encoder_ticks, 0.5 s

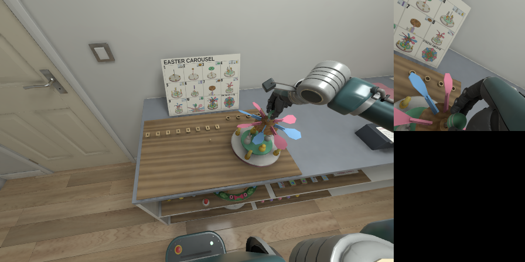R joints 88 87 -83 124 62 -74 58, 467 -350 234, 0 -1 -100, 95 -30 0, 18, tips 14 30 124, 24 62 126, 6 66 125, -10 43 56, -22 42 50. Torso joints 753. Base. Camera 127 -17 618, 61 -9 -78, -15 -99 0
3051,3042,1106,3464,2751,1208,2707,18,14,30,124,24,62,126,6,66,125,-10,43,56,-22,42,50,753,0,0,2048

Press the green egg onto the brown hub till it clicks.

3033,3044,1095,3465,2731,1229,2718,4,15,42,121,23,56,124,6,61,123,-10,42,56,-21,42,51,753,0,0,2048
